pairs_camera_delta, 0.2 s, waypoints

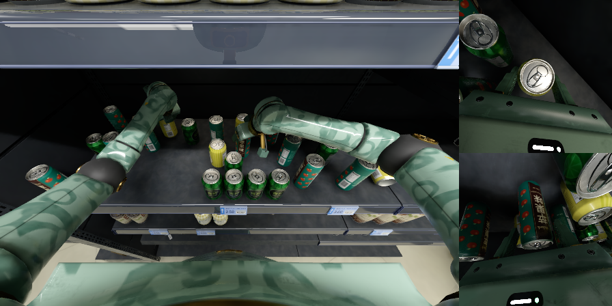R 56 -67 586, -24 13 96, -91 32 -27, 71. L -289 -150 695, -33 16 93, 82 -44 37, 65. Base. Head 0 50. Camera 525, 0 -64 -77

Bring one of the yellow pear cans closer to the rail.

R: position x=+0 y=-1 z=-2 | L: position x=+0 y=-1 z=-1 rotation rx=+0.0 ry=+0.1 rz=+0.0 grip=-10 | base forward=+0 left=+0 turn_left=+0.0 | head pan=-0.1 tilt=+0.0
